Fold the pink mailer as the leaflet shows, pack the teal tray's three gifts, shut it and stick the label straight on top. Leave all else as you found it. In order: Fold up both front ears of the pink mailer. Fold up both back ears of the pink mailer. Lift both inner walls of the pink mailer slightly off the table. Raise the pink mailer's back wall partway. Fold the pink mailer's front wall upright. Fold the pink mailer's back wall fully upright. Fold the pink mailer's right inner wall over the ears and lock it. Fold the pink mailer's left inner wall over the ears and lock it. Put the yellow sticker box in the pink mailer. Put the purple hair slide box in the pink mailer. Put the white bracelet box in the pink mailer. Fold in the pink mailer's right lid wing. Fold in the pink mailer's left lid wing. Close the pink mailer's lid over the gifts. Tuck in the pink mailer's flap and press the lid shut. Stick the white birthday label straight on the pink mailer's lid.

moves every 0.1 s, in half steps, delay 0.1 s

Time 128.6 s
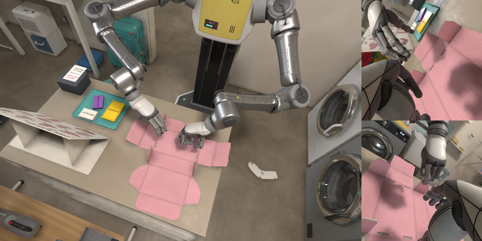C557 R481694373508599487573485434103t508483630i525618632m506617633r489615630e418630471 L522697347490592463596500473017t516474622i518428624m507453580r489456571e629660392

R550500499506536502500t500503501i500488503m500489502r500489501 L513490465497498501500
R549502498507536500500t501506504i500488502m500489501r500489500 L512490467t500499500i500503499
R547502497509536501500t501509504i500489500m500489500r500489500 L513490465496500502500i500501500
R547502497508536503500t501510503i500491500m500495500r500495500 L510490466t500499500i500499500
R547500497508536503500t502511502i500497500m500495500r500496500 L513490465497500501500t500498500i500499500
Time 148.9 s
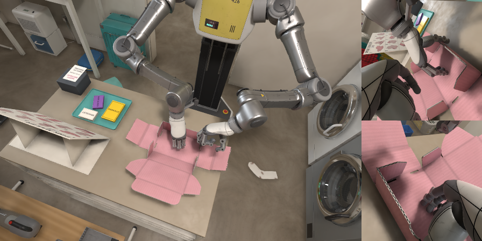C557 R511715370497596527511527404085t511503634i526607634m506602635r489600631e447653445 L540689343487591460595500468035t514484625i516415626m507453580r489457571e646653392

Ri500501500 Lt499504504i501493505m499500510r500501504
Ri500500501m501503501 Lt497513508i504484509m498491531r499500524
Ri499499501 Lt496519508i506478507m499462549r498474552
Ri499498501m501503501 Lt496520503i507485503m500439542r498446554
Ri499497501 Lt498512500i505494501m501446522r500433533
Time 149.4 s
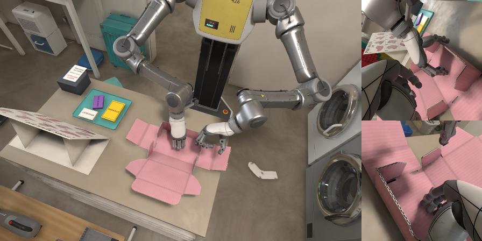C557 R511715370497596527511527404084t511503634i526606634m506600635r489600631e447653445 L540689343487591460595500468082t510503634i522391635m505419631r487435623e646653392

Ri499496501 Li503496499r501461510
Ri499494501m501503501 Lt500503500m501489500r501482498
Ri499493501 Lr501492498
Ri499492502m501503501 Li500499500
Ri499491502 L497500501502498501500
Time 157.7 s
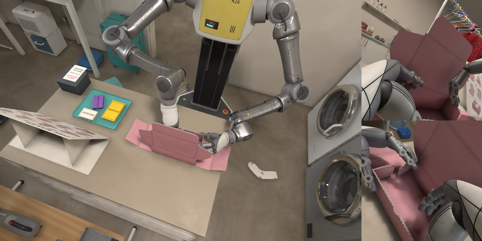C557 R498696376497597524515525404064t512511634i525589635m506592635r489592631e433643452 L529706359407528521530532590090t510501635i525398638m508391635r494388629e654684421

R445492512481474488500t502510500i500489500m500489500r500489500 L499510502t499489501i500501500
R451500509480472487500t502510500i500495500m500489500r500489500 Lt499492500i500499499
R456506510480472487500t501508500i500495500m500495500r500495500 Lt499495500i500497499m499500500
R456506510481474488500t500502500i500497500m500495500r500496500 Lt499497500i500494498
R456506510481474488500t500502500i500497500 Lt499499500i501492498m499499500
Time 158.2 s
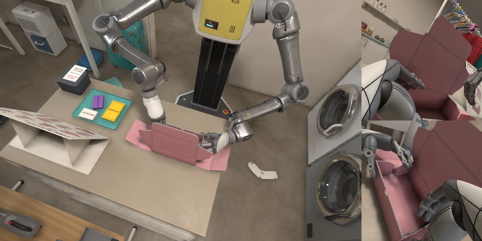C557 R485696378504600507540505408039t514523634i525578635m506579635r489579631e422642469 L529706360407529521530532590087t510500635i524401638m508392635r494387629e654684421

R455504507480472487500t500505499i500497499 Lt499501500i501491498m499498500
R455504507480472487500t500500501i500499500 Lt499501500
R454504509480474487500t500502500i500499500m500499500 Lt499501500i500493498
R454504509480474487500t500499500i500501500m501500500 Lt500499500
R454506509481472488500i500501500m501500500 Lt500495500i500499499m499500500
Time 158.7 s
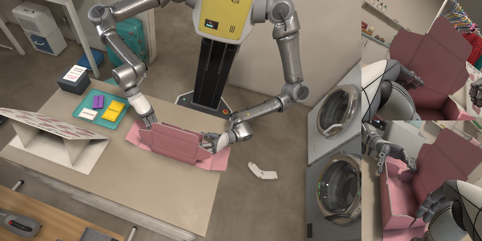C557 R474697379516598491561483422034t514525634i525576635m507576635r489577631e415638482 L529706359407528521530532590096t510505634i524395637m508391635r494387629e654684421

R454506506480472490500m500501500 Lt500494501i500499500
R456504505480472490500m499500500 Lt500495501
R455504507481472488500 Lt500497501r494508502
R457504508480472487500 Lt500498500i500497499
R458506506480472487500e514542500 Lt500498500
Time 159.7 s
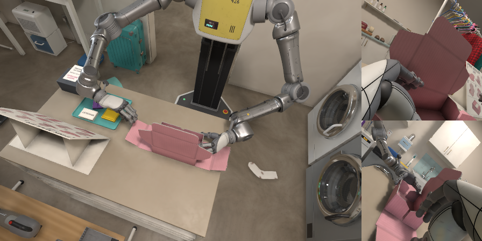C557 R450699381546584471580447472035t514525634i525577635m506576635r489577631e420652483 L529706359407529521530532590096t509506634i524396637m508391635r494388629e654684421

R477504502490482494500 Lt500492501i500499499m499501500
R494502501497492498500 Lt500493501
Lt500495501i500497499
Lt500497500
Lt500499500i501494498m499499500
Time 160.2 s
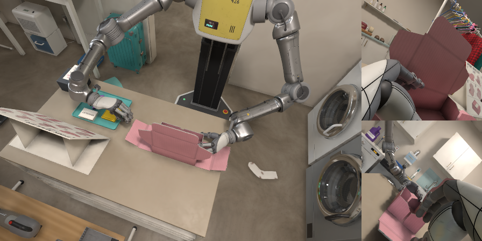C557 R447699382551581471580443482035t514525634i525577635m506576635r489577631e422653478 L529706360407529521530532590092t510503634i524399638m508391635r494388629e654684421

Lt500499500i501494498
Lt500499500i501494498
R503500499 Lt500499500i500494498
Li500494498
Lt500499500
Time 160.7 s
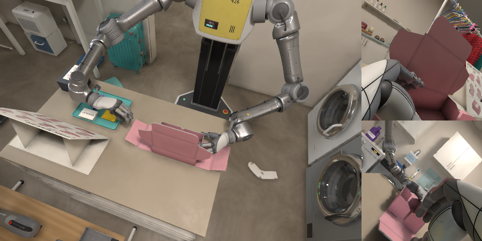C557 R447700382551581471580443481035t514525634i525577635m506576635r489577631e422653478 L529706359407529521530532590095t510505634i524397637m508391635r494388629e654684421

hold
hold
Lt500499501
Li501494498
R505514496
R510536492 Lt500497501i500495499
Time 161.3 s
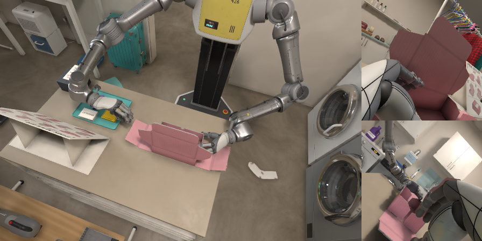C557 R447700382551581471580443481035t514525634i525577635m506576635r489577631e423654478 L529706359407529521530532590098t509507633i524396637m508391635r494388629e654684421

R512554489 Lt500493501i500498499m499500500
R513558487500498500500 Lt500491501m499501500
R526546486e526516467 Lt500491501i500502500
R547526482t500499500i500501500m500501500r500501500e518512483 Lt500495501i501500500
R552494486e504504498 Lt500497501r495508502
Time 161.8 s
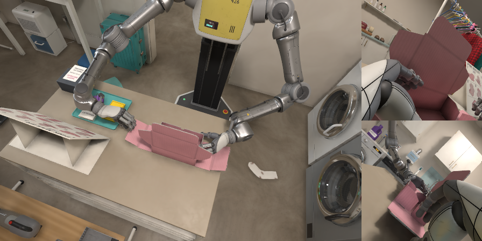C557 R452712378552581472580443482035t514525634i525577635m506576635r489577631e429659471 L529706359407529521530532590094t510503634i525395636m508391635r494388629e654684421

R543462489 Lt500498500i500499499
R541440488t499496500i500503500m500504500r500504500 Lt500499500
R552434486t500499500i500501500m500501500r500501500 Li500498499m499500500
R568438482t499496500i500504500m500504500r500504500 Lt500499500
R578446479t500499500i500501500m500501500r500501500e498486489
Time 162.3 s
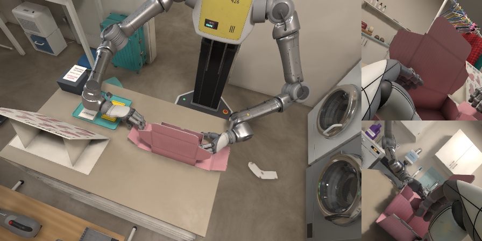C557 R465701374551581472580443482043t514520634i525579635m506579635r489580631e426656473 L529706359407529521530532590096t510504634i525393635m508391635r494388629e654684421

R582458476500500500500t499496500i500504500m500504500r500504500e503488481 Lt500499500
R584470476501500503500t500499500i500502500r500502500e509492475
R584480476500500504500t500497500i500504500m500504500r500504500e514496471
R580488475500500507500t500499500i500501500m500502500r500502500e516494468
R565496480501502506500t500497500i500504500m500504500r500504500e516496472 Lm499499500
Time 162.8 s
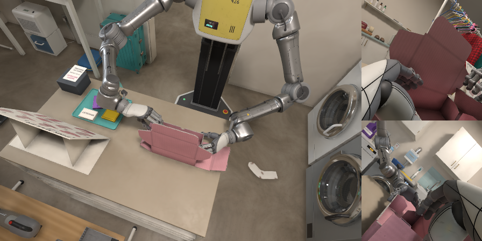C557 R484693368549583472582445482052t513515634i525583635m506584635r489584631e427654469 L529706359407528521530532590097t509505633i525392635m508391635r494388629e654684421

R550498485501502506500t500501500i500500501m500499500r500499500
R535500489t500503500i500499500m500499500r500499500
R528502489501500503500t501511500i500495500m500497500r500495500
R504496498t502520498i499490499m500495499
R473482509498500499500t503532493i499484497m500491498r500495500
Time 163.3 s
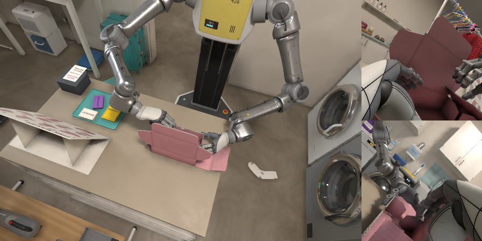C557 R496692364544586473584450480049t513517634i525582635m506584635r489583631e430652463 L529706359407528521530532590098t509505633i525392635m508391635r494388629e654684421

R446476518498500496500t502529492i499483496m500489498r500496500
R434484522499500494500t501521493i499486496m500489498
R431492522499498494500t496480506i501509503m500502502e483494523
R429494521499498494500t496478507i501511504m500503502r500497500
R427496522t496480505i501511503m500505502r500499500
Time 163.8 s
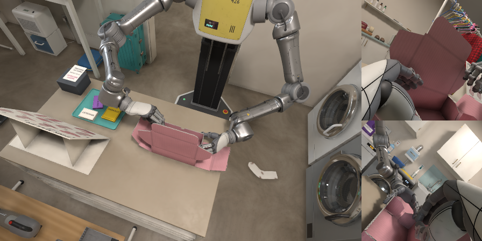C557 R482689369547584472583447481018t517537632i524570634m506574634r489578631e425651470 L529706359407528521530532590098t509506633i525392635m508390635r494388629e654684421

R421504528499500497500r500499500
R416510532499500497500
R413512532499500497500e489494517
R414512530499500497500
R415510529
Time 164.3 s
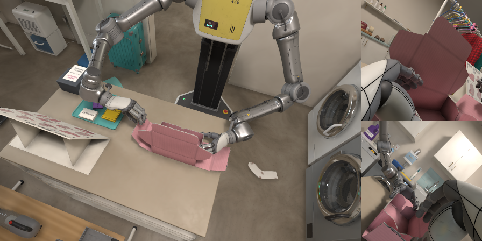C557 R460690376550582471581444482034t514525634i525576635m506576635r489577631e421650477 L529706359407529521530532590098t509506633i525392635m508390635r494388629e654684421

R437508524501498498500
R471502512
hold
hold
R506506499
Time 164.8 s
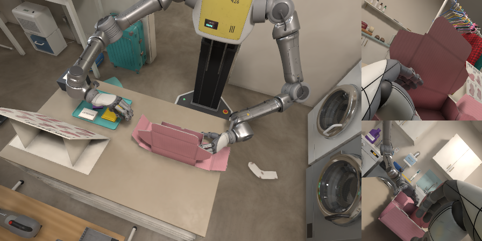C557 R449692380551581472580443483034t514525634i525576635m506576635r489577631e421650478 L529706359407529521530532590098t509506633i525392635m508390635r494388629e654684421

R512542496
R521580492e527532480
R534596488
R541586488
R543546489 Lt500498501
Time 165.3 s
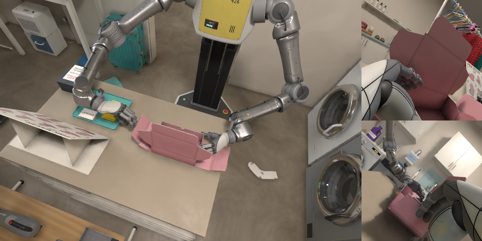C557 R453705378551581472580443483034t514525634i525576635m506576635r489577631e426656474 L529706359407529521530532590098t509506633i525392635m508390635r494388629e654684421

R541498488
R547464485499502502500
R558454483e493488500
R568458479497500493500e503496488
R573472475495498485500e520514477
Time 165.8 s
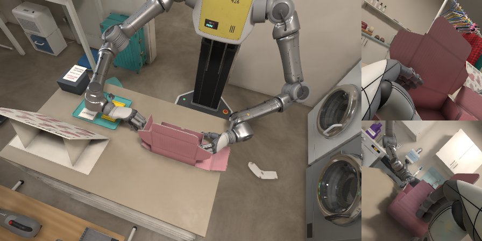C557 R465706375551581471581444482034t514525634i525576635m506576635r489577631e428658473 L529706359407529521530532590099t509507633i525392635m508390635r494388629e654684421

R567496477496498481500e534530472
R555510478495498482500e538532470
R541510484495498490500i500503501
R534504488
R526498493501500503500
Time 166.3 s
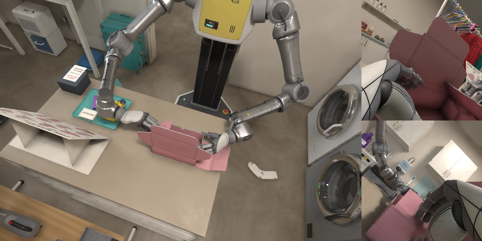C557 R481703369562573469573433486034t514525634i524575635m506576635r489577631e434664468 L529706359407529521530532590099t509507633i525392635m508390635r494388629e654684421

R522500495504502509500i501502500
R518504495505504518500i501502500
R514508497507504526500
R513510499509504530500
R512510500511504528500
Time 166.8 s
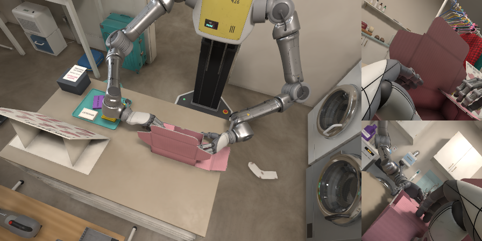C557 R486705367550582472581444482036t514525634i525578635m506576635r489577631e432659467 L529706359407529521530532590099t509507634i525392635m508390635r494388629e654684421

R512512500512504526500i500499500e488462485
R510512499512504526500t500500501e490460479
R512518496514504530500r500499500
R512526493516504531500t501507499i499497500m500498500r500496500
R507526493516504531500t501509498r500495500
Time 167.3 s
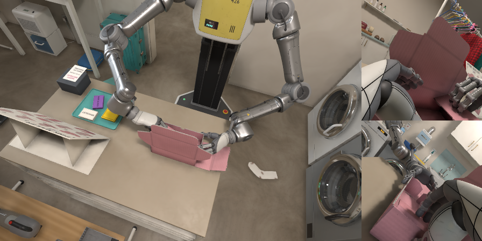C557 R487708367530593479590466475038t514523635i525578635m506577635r489577631e429651463 L529706359407528521530532590099t509506634i525392635m508390635r494388629e654684420

R503526495513502527500t501510498i499496499m500497499r500495500
R495520497510502518500t501509498i500496499
R489514498507502512500t500508498i500496499
R488508497503500507500t500507499m500498500r500498500
R488506500502500504500t499506499i500496499r500497499
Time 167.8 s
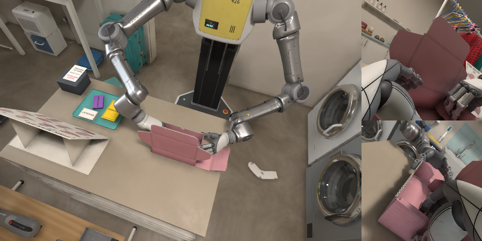C557 R485713366509599490595488470026t516531633i525574635m506574634r489572631e431645457 L529706359407528521530532590099t509506634i525392635m508390635r494388629e654684421

R490504501502500504500t499505499i500495499m500497500r500496499
R489502502501500506500t499505499i500494499m500497499r500496499
R495500504t500507498i499494499m500497499r500499500
R500500507t500508498i499494499m500497499r500499500
R503500507499500497500t500507498i499494499m500497500r500498500
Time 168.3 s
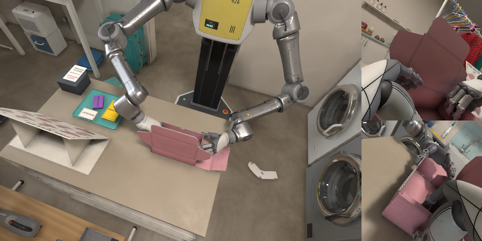C557 R484714366506599491595492470015t517538631i525569634m506570634r489569631e431645457 L529706359406528521530532590099t509506634i525392635m508390635r494388629e654684421

R501498506498500492500t500508498i499493499m500497500
R498496503494500480500t500509498i499493499m500496500
R495496504490498467500t500511497i500493498m500496499r500498499e501532520
R493496503488496464500t500513496i500492497m500496499
R494496501489498465500t500514495i499492497m500496499
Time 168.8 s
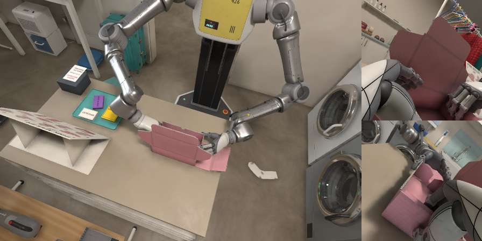C557 R483714367522596486592474472007t517542631i524565634m506566634r489567630e430651461 L529706359407529521530532590099t509506634i525392635m508390635r494388629e654683420

R499496502491498473500t500513495i499492498m500496499
R501496503493498481500t500514495i499491498r500499500
R502496501496500491500t500515494i499490496m500495498r500498500
R502498501501500498500t500517493i499488496m500494498
R506500499506500513500t500519493m500494498r500497499
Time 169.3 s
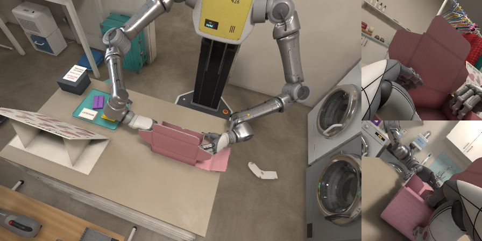C557 R483713367539590480587457475005t518543631i524564634m506565634r489567631e432656464 L530706359407529521530532590099t509507634i525392635m508390635r494388629e654683420

R508500498509502527500t500520492i498487496m500493498
R510498499511502535500t501521491i498487495r500497499
R510500499511502535500t501524489i498486494m500493497e495450471
R508500498508502521500t501525489i498486494m499492497
R504498500502502508500t501527487i498486494
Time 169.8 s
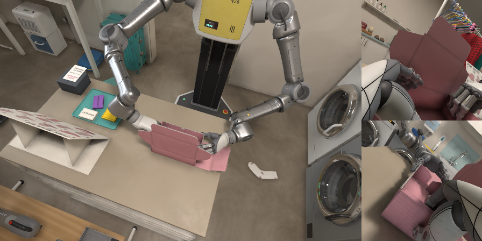C557 R483714367516598488594482471004t517542632i525562634m507562634r489564630e430646459 L529706359407529521530532590099t509506634i525392635m508390635r494388629e654683420

Rt502528487
Rt502530486i498485494
Rt502531485i498484494m500492497 L498508503r496508503
R503500499t502531484 L498496506511500498500t500499500i500498500r496506503
Rt502531484i498483493r500498500 L496476510517498496500t500502500i500496500m499498500r496502503
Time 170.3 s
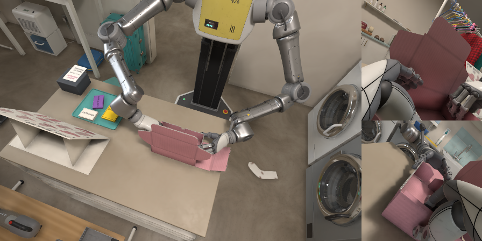C557 R483714367514598488594483470003t517543632i525562634m506562634r489564630e430646459 L529706359407529521530532590099t509507634i525392635m508390635r494387629e654684421

Rt502531484 L497448512526498493500t499504500i500496500m499497500r496501502
Rt502531484m500491496 L500424519531500492500r497498501e499516521
Rt502531484r500497499 L497414541529502492500e498516522
Rt502531484 L490420560519500493500e489524529
Rt502531484 L480438565507500485500e476524523
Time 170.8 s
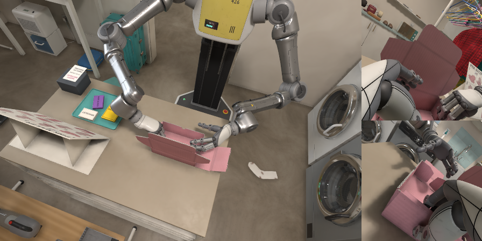C557 R484714367514598488594483470003t517543632i526562635m507562634r489564630e430646459 L529690366408530527531509595104t509510633i525389635m507387635r489387631e653691430

Rt502531484 L473456557495502478500e470514502
Rt502531484 L469480542487506473500e466504483
Rt502531484 L466498528481506471500e465498473
Rt502531484 L465506521479506470500
Rt502531484 L465508521479504470500
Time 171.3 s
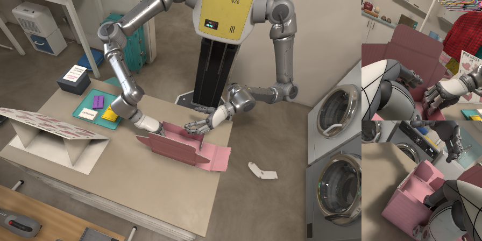C557 R484714367514598488594483470003t517543632i526562635m507562634r489564630e430646459 L522685377418551525535510593104t509510633i525390636m507387635r489387631e644692427

Rt502531484 L467508522479504470500
Rt502531484 L467508522479506470500
Rt502531484 L466506523479506470500
Rt502531484 L464508522479504470500
Rt502531484r500498500 L464508522479504470500
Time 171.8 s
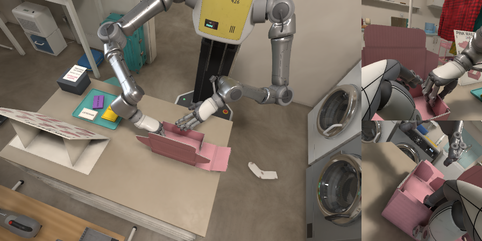C557 R484714367514598488594483470003t517543632i526562635m507562634r489564630e430646459 L513688382436575516542517589104t509510633i525390636m507387635r489387631e633691419

Rt502531484 L465508521479506470500
Rt502531484 L467508522481506471500
Rt502531484r500497499 L466510523481504471500
Rt502531484 L466510523479504470500
Rt502531484 L464510522479504470500e438474467
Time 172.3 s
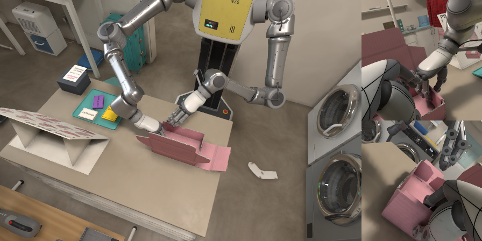C557 R484714367514598488594483470003t517543632i526562635m507563634r489564631e430646459 L505692387460591502551520584104t509510633i525390636m507387635r489387631e618687412

Rt502531484 L464510522479506470500
Rt502531484 L467512522479506470500
Rt502531484 L471528519481504474500
Rt502531484 L476542518485502479500
Rt502531484i496483492 L488532511491502487500
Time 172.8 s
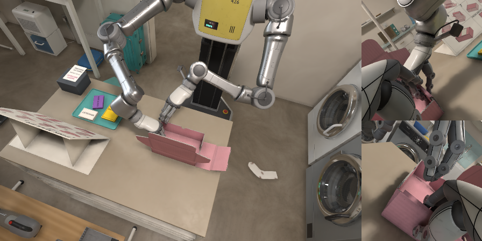C557 R484714367514598488594483470003t517543632i526562635m507563634r489564631e430646459 L497698391484598486559521578104t509510633i525390636m507387635r489387631e603682408

Rt502531484 L497510505
Rt502531484
Rt502531484
Rt502531484
Rt502531484
Rt502531484 L504498500
Rt502531484 L506496502
